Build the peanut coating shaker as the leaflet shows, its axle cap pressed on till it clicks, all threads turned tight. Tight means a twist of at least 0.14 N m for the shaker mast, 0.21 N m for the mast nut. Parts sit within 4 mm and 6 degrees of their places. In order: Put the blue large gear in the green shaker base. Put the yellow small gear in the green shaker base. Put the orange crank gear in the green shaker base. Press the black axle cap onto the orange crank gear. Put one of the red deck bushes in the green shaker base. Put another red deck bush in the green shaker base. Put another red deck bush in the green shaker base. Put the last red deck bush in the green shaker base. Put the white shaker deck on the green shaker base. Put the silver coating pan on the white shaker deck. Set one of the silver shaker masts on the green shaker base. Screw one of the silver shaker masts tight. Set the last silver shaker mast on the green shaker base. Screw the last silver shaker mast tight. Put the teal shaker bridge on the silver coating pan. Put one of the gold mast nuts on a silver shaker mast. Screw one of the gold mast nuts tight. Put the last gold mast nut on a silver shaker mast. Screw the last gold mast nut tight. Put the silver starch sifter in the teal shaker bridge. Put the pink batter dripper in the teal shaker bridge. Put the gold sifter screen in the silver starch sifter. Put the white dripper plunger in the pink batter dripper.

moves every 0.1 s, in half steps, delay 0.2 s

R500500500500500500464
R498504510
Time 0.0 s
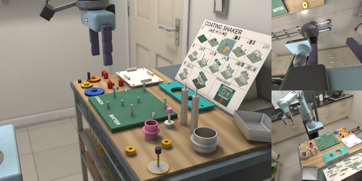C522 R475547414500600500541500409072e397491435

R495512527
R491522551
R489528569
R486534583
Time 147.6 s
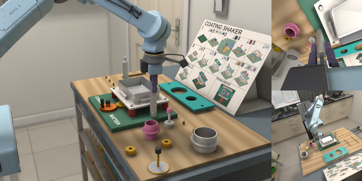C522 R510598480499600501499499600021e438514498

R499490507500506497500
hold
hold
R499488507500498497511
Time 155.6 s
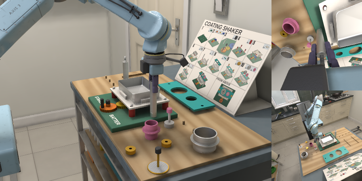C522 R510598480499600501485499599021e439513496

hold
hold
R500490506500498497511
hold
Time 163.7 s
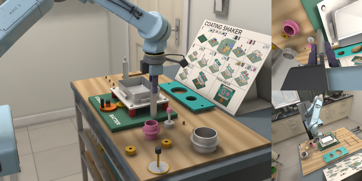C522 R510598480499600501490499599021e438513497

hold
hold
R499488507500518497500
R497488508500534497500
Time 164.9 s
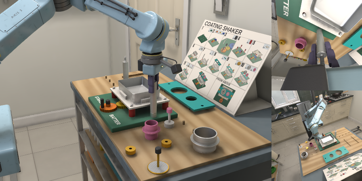C522 R509598481499600501552500586021e436522507

hold
R500490508499500499511
hold
hold
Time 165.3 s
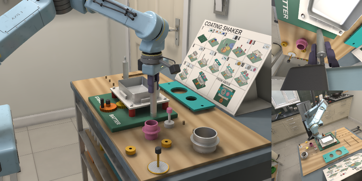C522 R509598481499600501555500584021e436524508

hold
R501498507500490500500
R504498501500454500500
R509498497500416500500
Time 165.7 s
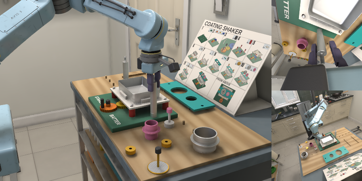C522 R508597481500600500555500583032e435523509

R514500497501398501500
R514500500500394503500
R514502503499394501500
R513502504500396500500
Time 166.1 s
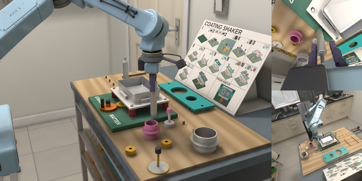C522 R509597480500600501508499600032e437517503

R510502507500394500500
R510500507499396501500
R507500510499396501500
R504500510500396503500
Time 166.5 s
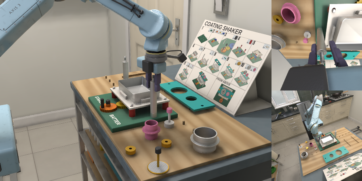C522 R512597481500600501435500576032e439511494

R500500511500396503500
R498500510500404500500
R497502506500440500500
R499500501500480500500
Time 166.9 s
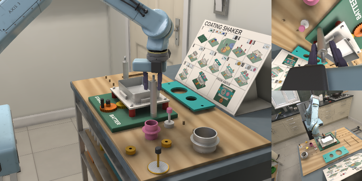C522 R513597484500600500400500508032e442507486

hold
hold
R499500499500502500468
hold
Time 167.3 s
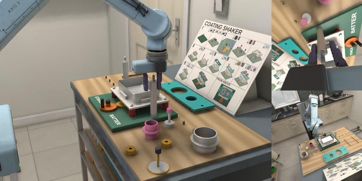C522 R513597484500600501402500480032e442506483

hold
hold
hold
hold
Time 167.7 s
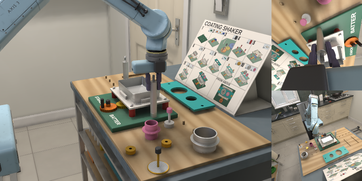C522 R512597484500600501402500481021e442506483

R503500500500508500500
R503500497500544500500
R500498494500584500500
R499498493501604499500
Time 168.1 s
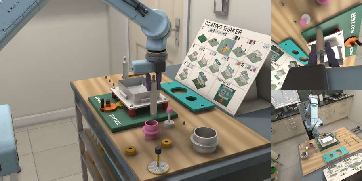C522 R512597484500600500401500483021e442506483

R496498493501608499500
R492498491501610499500
R490498493500610500500
R489498497499610499500
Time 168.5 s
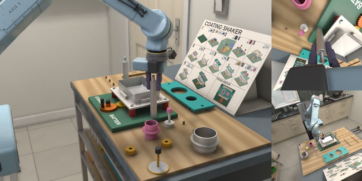C522 R513597482500600501413499549021e441509490

R487498501500610497500
R486498503500610497500
R486498505499602499500
R491498508500564500500
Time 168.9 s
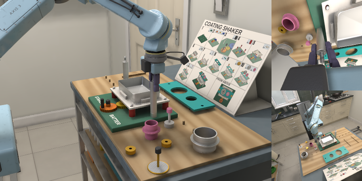C522 R511597481500600501475499597021e438514498

R496500507500526500500
R499500507
hold
R499500507500502500526
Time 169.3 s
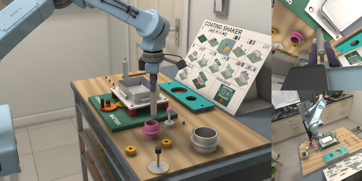C522 R510597480500600501522499597021e437519504

hold
hold
hold
hold
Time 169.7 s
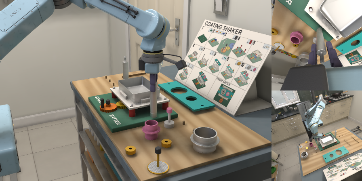C522 R509597480500600501523500597029e436519504

hold
hold
R497494506
R497488503
R497474503
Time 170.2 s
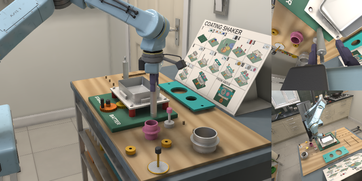C522 R509597480500600500524500597047e436519504

R500460503
R500438503
R501426504
R507434510500496497500
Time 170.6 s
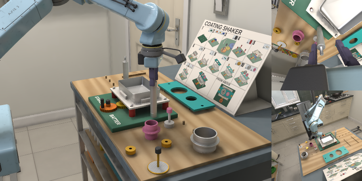C522 R509591480500600500524500597047e435516503

R520458520499490496500
R535482541499482493500
R547502557499476490500
R554520564499472487500
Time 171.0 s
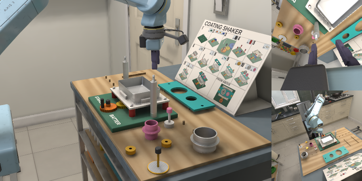C522 R512579484502600500518499598047e433511501

R560534570497468486500
R559544569500470486500
R557554567502470487500
R556560563502472487500
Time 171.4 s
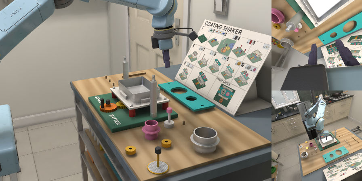C522 R524583498512599501497500600047e437518503

R553566563503472486500
R547570560504474487500
R546572556503476489500
R540572550503478489500
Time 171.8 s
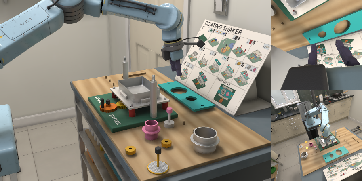C522 R536596512520598505477499597047e444531505

R535572544503482492500
R526558533503486494500
R520546523503490494500
R510524513503494497500
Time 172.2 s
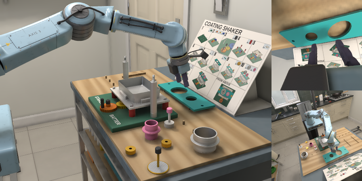C522 R544611522526596510463500593047e451545504

hold
R501502499
R500500500
R501502499
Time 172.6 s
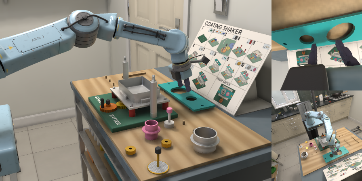C522 R546615524527596513460499592047e454550503

R504512493500502500500
R506526486501504499500
R506530489
R501528496
R500524503
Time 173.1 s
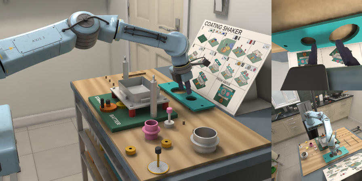C522 R547618523527595513461499592047e455552502

R499520504
R500510503
hold
R500500500
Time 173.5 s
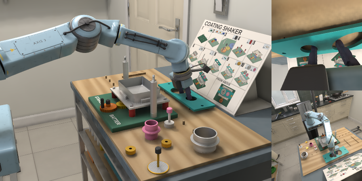C522 R547624523527595513462499592047e455555502

hold
R500500500500500500460
R500500500500500500460
R500500500500500500460
R500500500500500500463
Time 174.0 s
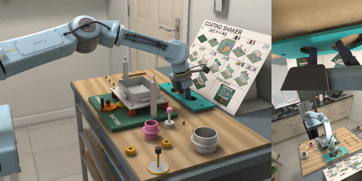C522 R547624523527595513462499592046e455555502

hold
hold
R500496500
R499482499
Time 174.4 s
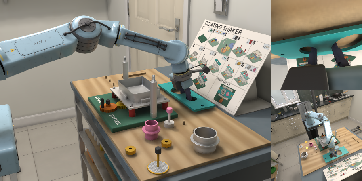C522 R547624523527595513462499592034e455555502

R496462499
R485440493
R470426487e464434518
R459416481
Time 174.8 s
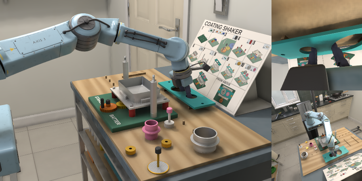C522 R547620523528595513461499592034e455552503

R452416480
R447414474
R441418474
R437422472
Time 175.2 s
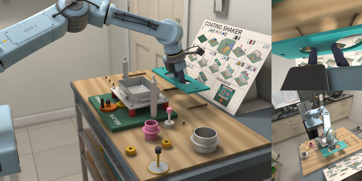C522 R539604519528595513461499592034e446536506

R434428469
R430434468
R424442468500502500500
R423460467
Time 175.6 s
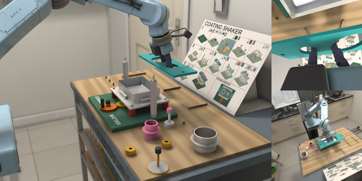C522 R525587513527595513461499592034e432517506

R424478468
R437496472
R454510481
R476512490
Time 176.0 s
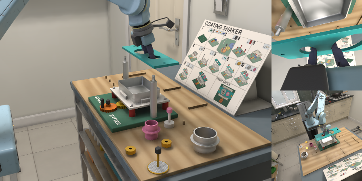C522 R509579506528595513461499592034e418502503

R493504496
hold
hold
R497510503
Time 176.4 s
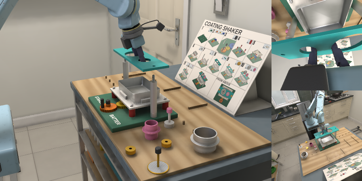C522 R502580504527595513461499592034e414499502

R494520506
R497522506
R499518504
R500516500501498501500
